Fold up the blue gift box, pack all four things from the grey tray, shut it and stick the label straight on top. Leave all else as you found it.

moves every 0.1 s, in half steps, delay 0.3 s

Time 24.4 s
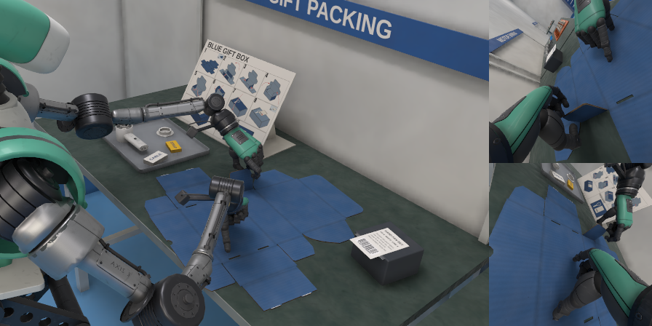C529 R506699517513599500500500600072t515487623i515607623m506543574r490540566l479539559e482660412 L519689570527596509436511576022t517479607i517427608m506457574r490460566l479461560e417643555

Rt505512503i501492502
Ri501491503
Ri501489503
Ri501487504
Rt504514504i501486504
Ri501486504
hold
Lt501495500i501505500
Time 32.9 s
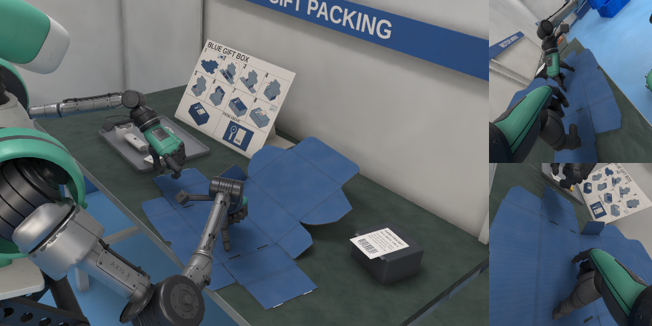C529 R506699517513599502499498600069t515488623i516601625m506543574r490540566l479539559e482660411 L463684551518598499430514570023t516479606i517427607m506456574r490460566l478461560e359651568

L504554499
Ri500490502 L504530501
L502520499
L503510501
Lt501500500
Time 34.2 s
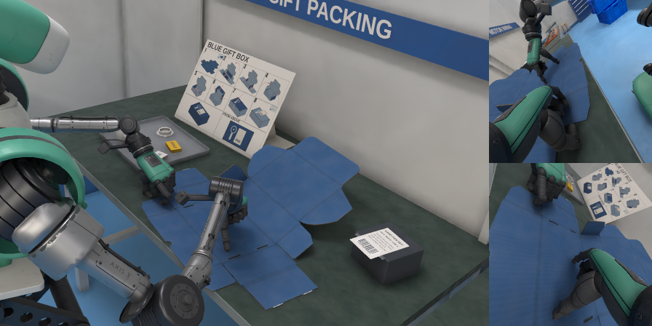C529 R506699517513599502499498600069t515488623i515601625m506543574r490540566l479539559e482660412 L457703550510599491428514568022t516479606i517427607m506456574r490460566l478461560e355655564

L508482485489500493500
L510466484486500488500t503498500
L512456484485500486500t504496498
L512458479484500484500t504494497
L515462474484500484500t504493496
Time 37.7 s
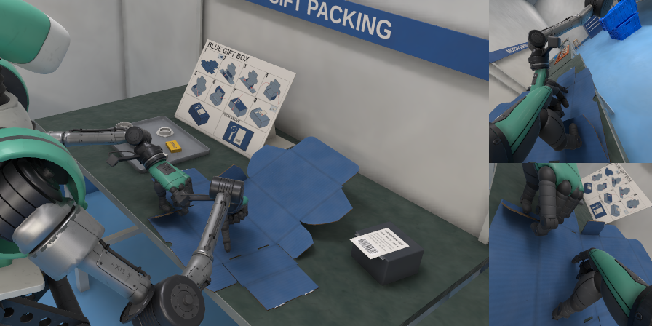C529 R506699517513599502499498600069t515487623i515601625m506543574r490540566l479539559e482660411 L472691523524595478431532564022t517479606i517427607m506456574r490460566l478461560e364662560

Rt505506501 L474502531527504500500
Ri501491502 L476508529530504496500
L476510529530504496500
Rt505505501 L480508523526504496500
hold
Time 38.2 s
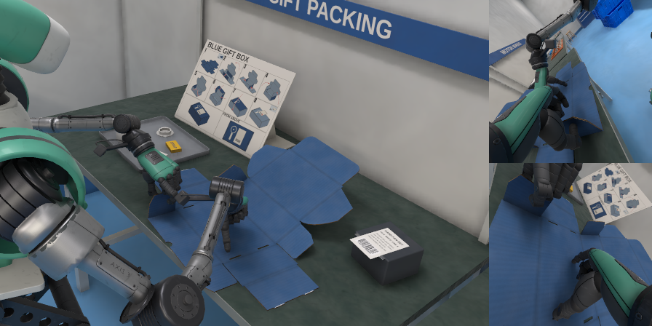C529 R506699517513599502499498600070t515487622i515600625m506543574r490540566l479539559e482660411 L464689531523597495432520570022t517479606i517427607m506456574r490460566l478461560e357655565

Rt505504500 L499502504
Rt504504500
hold
Rt505504501 Lt500496500i500504500
Rt504505502 Lt500495500
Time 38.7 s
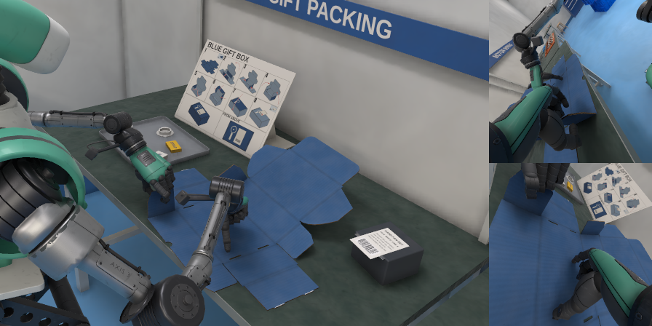C529 R506699517513599502499498600070t515487622i516601625m506543574r490540566l479539559e482660411 L460690535525596508433511574022t517479606i517427607m506456574r490460566l478461560e352651567

Li500505500
Li500505500
Rt504506501 Li500505500
Rt504505501 Lt500499500i500505500
Lt501498500i501505500
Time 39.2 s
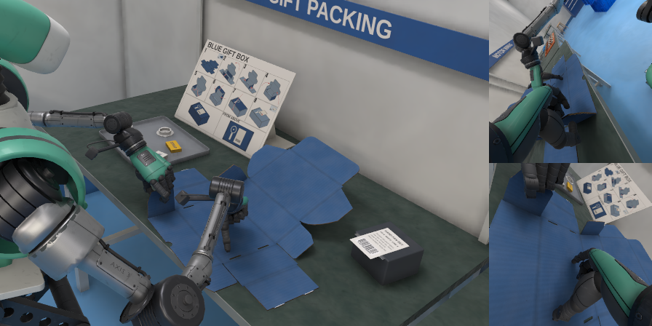C529 R506699517513599502499498600070t515486622i515600625m506543574r490540566l479539559e482660411 L461690535525596508433511574016t517474606i517432607m506456574r490460566l478461560e352651567

Rt504505501 Lt501496500i501505500
Lt500496500i500505500
Lt500496500i500505500
Lt500497500i501505500
Lt500497500i501505500
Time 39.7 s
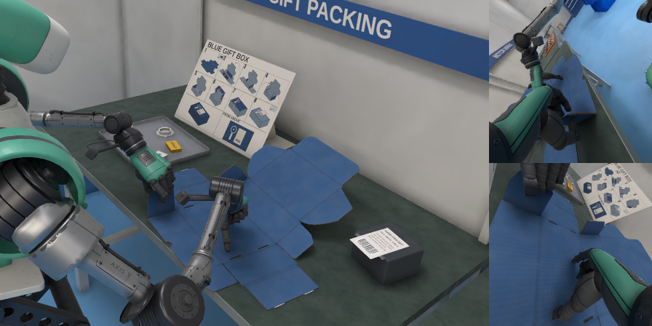C529 R506699517513599502499498600070t515487622i515601625m506543574r490540566l479539559e482660411 L461690535525596508433511574010t518472606i518438608m506456574r490460566l478461560e352651567

Lt500497500i501505500
Lt500496500i500505500
Lt500500499i500501500
Lt500497498i500503498m500500499r500500499l501500499
Lt501492495i501506495m500500497r500500497l501500497
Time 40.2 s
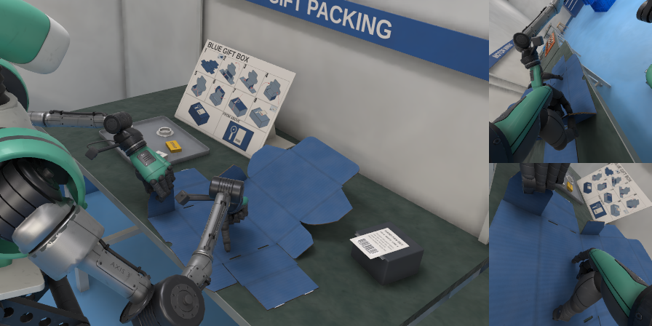C529 R506699517513599502499498600070t515487622i515601625m506543574r490540566l479539559e482660411 L461690535525596508433511574000t517466606i519447608m506456574r490460566l478461560e352651567

Lt502487493i503510492
Li502509493m500500497r500500497
Lt502487494i503512493m500500497r500500497l501500497
Lm500500497
L508496506m500500497r500500497
L522488516t502487493m500500497r500499497l500500498
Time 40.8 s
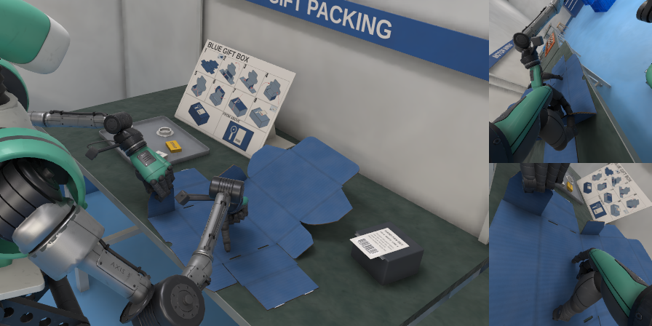C529 R506699517513599502499498600070t515487622i515601625m506543574r490540566l479539559e482660411 L461690535525596508433511574000t518464605i519449606m506456571r490460563l479461557e352651567

L535480524
L545482528m500500497r500499498l500500498
L548488531
L548494533m500500497r500499498l500499498
L548502533
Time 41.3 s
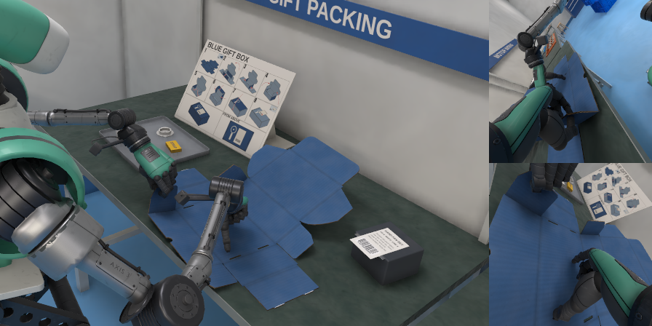C529 R506699517513599502499498600070t515487622i515601625m506543574r490540566l479539559e482660412 L464687537525596508434511574000t517464606i519449607m507456567r490460559l479460554e356652567

L545508530
L531508519m500499499r499498499l500499499
L501502502
L472498486
L459500477
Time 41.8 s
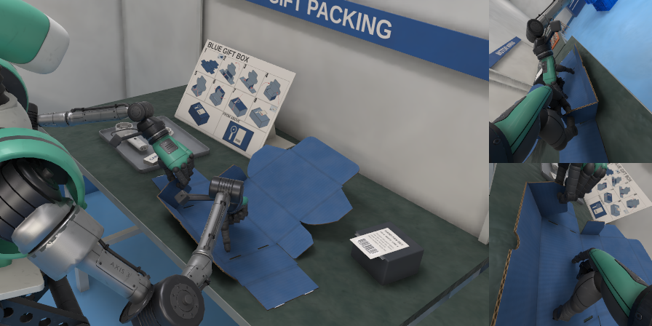C529 R506699517513599502499498600070t515487622i515601625m506543574r490540566l479539559e482660412 L475685544525596508434511574000t517464605i519450607m507456563r490459556l478460551e367654567

L465504478
L482506489
hold
hold
L503502501
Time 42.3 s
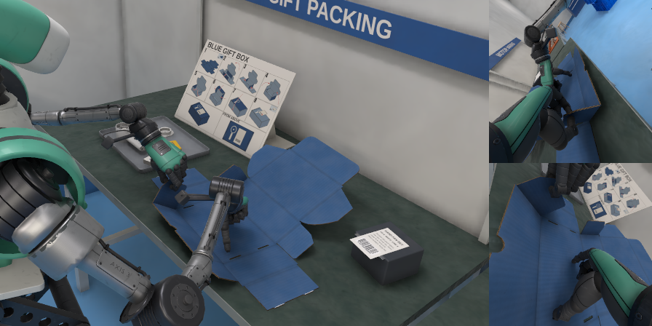C529 R506699517513599502499498600070t515487622i515601625m506543574r490540566l479539559e482660411 L469685540526596508434511574000t518464606i519450607m507455562r490457556l478459551e361653567

Lt501491496i502508495
L500502500t500498499i500502499
L498504501t500501500i500499500
L498504501t500501500
L500498500t500502499i500498500
L500486500t500503500i499497500
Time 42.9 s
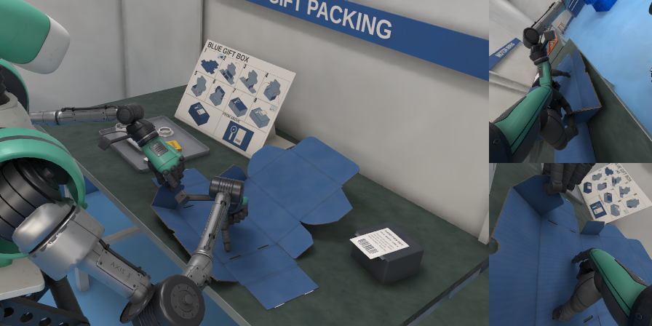C529 R506699517513599502499498600070t515487622i515601625m506543574r490540566l479539559e482660411 L468685540526596508434511574000t518464606i519449608m507455562r490457556l478459551e360653567

L500474500t500507500i499491500m500501503r500501502l500501501
L500468500t499511502i498485500m500501506r501503503l501502505
Ri500490502 L501466510t498512500i498482500r500501505
L501464542502498499500t498509500m500500506r500501503
L501468573501496497500t499503499m499500506r500499505l500500502
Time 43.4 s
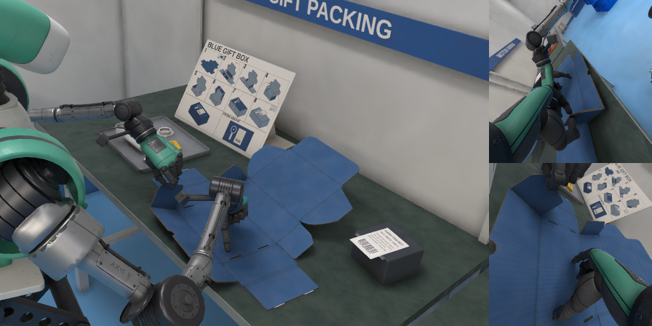C529 R506699517513599502499498600070t515487622i515601625m506543574r490540566l479539559e482660411 L467682539525596508433511574006t518470606i518443607m507456564r490458557l478459551e359651568

L498482597501496497500r500501505l500500502
L496496606501496497500m500500503r500501505
L498502610503494495500l500500502
L500504609503494495500
L499510608503496497500l501500502
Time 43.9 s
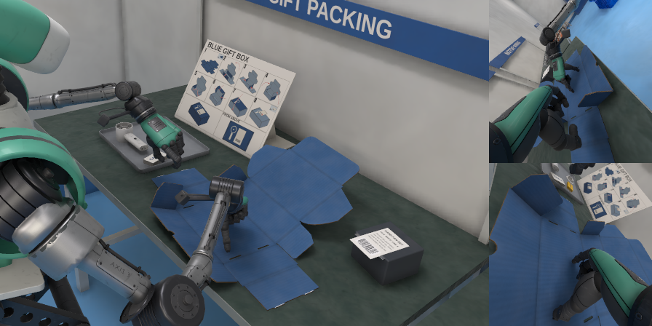C529 R506699517513599502499498600070t515487622i515601625m506543574r490540566l479539559e482660412 L466674552527596510432511573023t516480606i517427608m506456573r490459563l478461556e357646571

L500526597503496497500
L503560566503496495500
L503590535503494497500
L505606509503494497500
Ri501491503 L506600500503496497500
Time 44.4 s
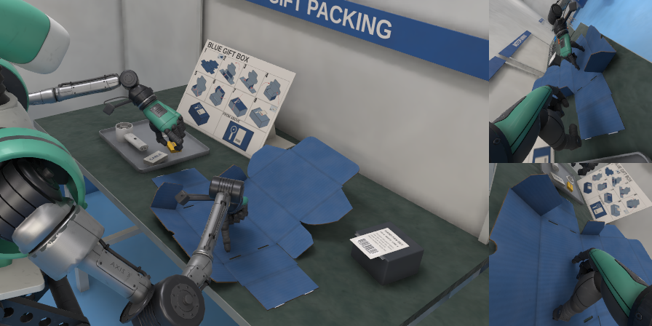C529 R506699517513599502499498600070t515487622i515601625m506543574r490540566l479539559e482660411 L464678582531594513429513570023t516479606i517427608m506456574r490460566l479461559e356644571

L503574497
L502546499
L503528501
Ri501493501 L503518501
Ri501494501
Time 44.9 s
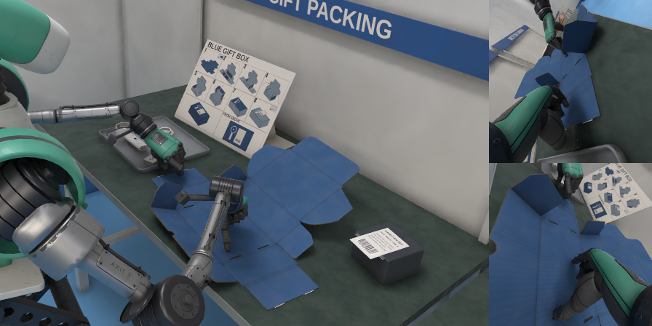C529 R506699517513599501499499600069t515487622i515600626m506543574r490540566l479539559e482660412 L465700584533593516428514568023t516479606i517427608m506456574r490460566l479461559e356652566

Ri501496501
Ri501498500 Lt501500502
Ri501499500
Ri501501500
Ri501502500 L506508498t501501502
Ri501503499 L508508493
Ri501502499 L510508491
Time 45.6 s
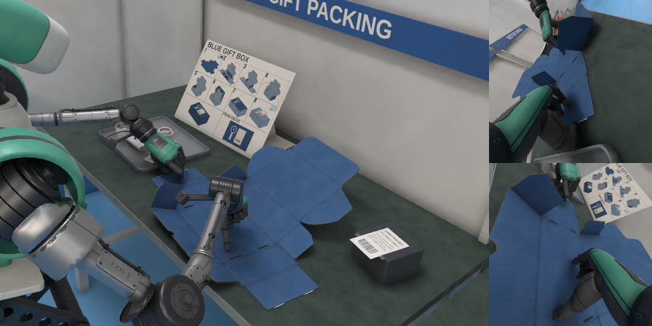C529 R506699517513599501499499600069t515487622i515599626m506543574r490540566l479539559e482660412 L465702584533593516428514568022t516479606i517427608m506456574r490460566l479461559e356654566

Ri501502499 L511508488
Ri501503499 L513508487t502499501
L512508486497500499500
L512498486494500496500t503497500
L511484488491500492500
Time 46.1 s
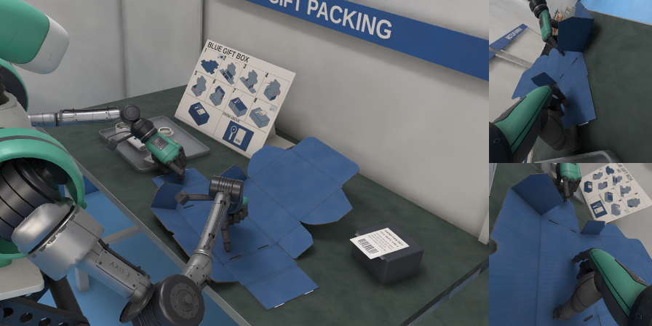C529 R506699517513599501500499600069t515488622i515603624m506543574r490540566l479539559e482660412 L466702583532593517427513568024t515481607i517427608m506456574r490460566l479461559e357654566

Ri502500500 L511470488488500489500t504494498
Ri502499500 L510462486487500487500t504492496
Ri502498501 L513462481486500488500t503490495
Ri502497501 L515466476486500490500t503488494
Ri502495502 L517468474486500490500t504488494
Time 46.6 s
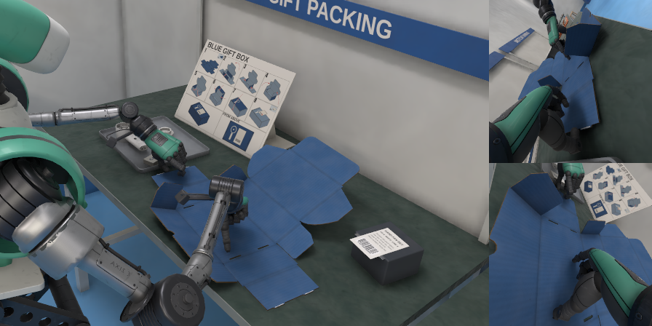C529 R506699517513599501500499600070t515488622i515604624m506543574r490540566l479539559e482660412 L467698582538592513428520567029t516486610i517427608m506456574r490460566l479461559e356654565

Ri502494502 L520472470487502487500t505489495
Ri502493502 L519476469487502487500t504492497
Ri502492502 L519484469486500490500t504495499
Ri501491502 L515486482491498492500t502498501e499504496
Ri501490503 L508490493t501501502
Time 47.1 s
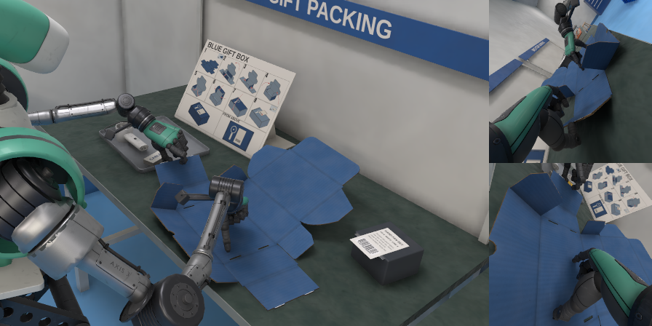C529 R506699517513599501500499600071t515487622i515603624m506543574r490540566l479539559e482660412 L469687578548588504432534565019t517476603i517427608m506456574r490460566l479461559e354654565

Ri501489503 L504498499497500499500t500502502
Ri501488503 Lt499502502
Lt498502502
Lt498500501i500501500
L508504498i501505500
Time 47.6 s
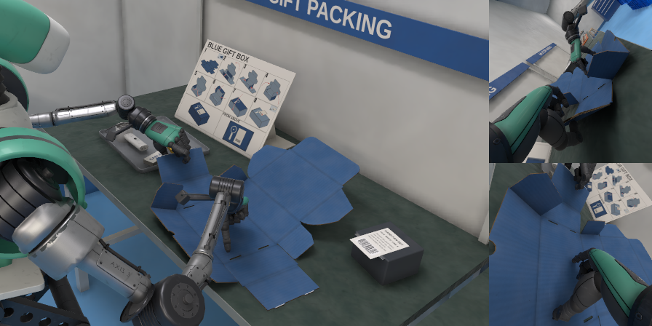C529 R506699517513599501500499600071t515487622i516603625m506543574r490540566l479539559e482660412 L471685574552586499433541562018t520475605i517427608m506456574r490460566l479461559e354656563

L513506494t498499500i500505500
L516508491t499500500i500505500
L516508491i500505500
L511508494501502502500i501505500
L503506501500504506500i501505500
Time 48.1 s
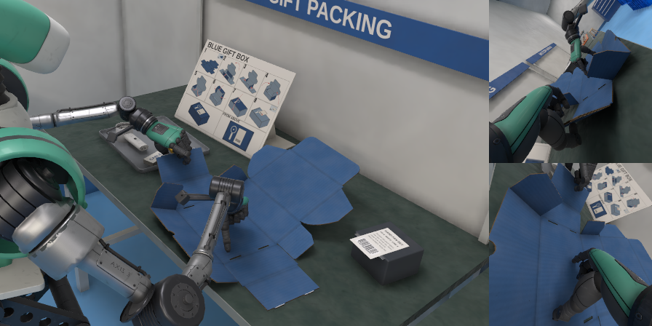C529 R506699517513599501500499600071t515487622i515602625m506543574r490540566l479539559e482660412 L473686573552586499433541562018t517477606i517431608m506456574r490460566l479461559e355656563

L497504505501504508500i500505500
L498504507501504510500i500505500
L497504505501504510500i500505500
L497504505501504510500i501505500
L497504505503504510500i501505500
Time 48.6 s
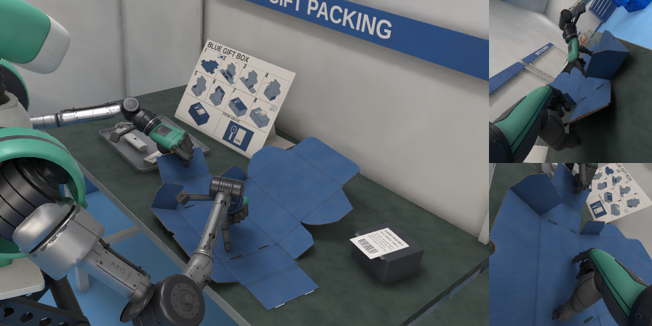C529 R506699517513599501500499600071t515487622i515602625m506543574r490540566l479539559e482660412 L473687572548588498433538564015t517477607i518439608m507456574r490460566l479461559e357656564

L498502507503504510500i501505500
L498504507501506510500i500505500
L500504506501506508500t500497499i500501499
L501504504500504506500t500493498i500503497m500500498r500500498l500500498
L501502502t501489497i502506495m500500497r500500497
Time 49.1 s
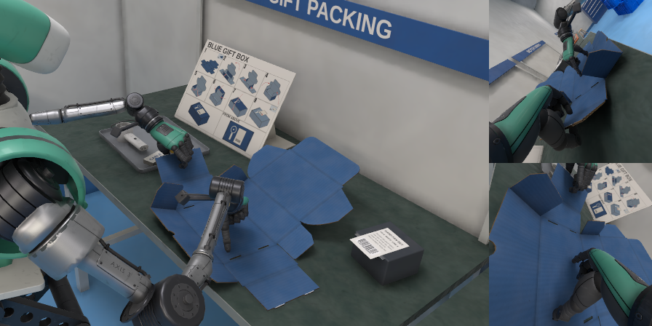C529 R506699517513599501500499600071t515487622i515602625m506543574r490540566l479539559e482660412 L472688573540592498433531567011t517477607i519446608m507456574r490460566l479461559e360654566

Lt501489496i502508494m500500497r500500497l501500497
Li501506496m500500497r500500497l501499497
Lt501491496i501509496m500500497r500500497
Li502511496m500500497r500500497l500500498
L506496498503498503500t501492496i501511495m500500497r500500497l500500498
